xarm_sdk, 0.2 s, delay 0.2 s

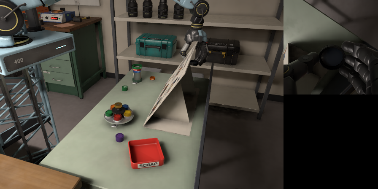R 641 649 129, 0 -1 -100, 77 64 0, 54, tips 0 -37 175, 30 31 177, 0 41 178, -30 31 177. Camera 960 -489 553, -44 76 -49, 87 50 -1
arm.set_servo_cartesian([641.1, 648.7, 129.0, -180.0, 0.4, 130.1])
arm.set_gripper_position(302)
arm.move_thumb(0.0, -36.5, 175.3)
arm.move_index(30.3, 30.6, 176.9)
arm.move_middle(0.0, 40.9, 178.3)
arm.move_ring(-30.3, 31.0, 177.3)

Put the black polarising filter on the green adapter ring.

arm.set_servo_cartesian([598.0, 681.2, 157.1, -179.4, -0.1, 175.3])
arm.set_gripper_position(219)
arm.move_thumb(0.0, -30.3, 173.8)
arm.move_index(30.3, 30.5, 177.0)
arm.move_middle(0.0, 29.2, 176.4)
arm.move_ring(-30.3, 30.9, 177.3)
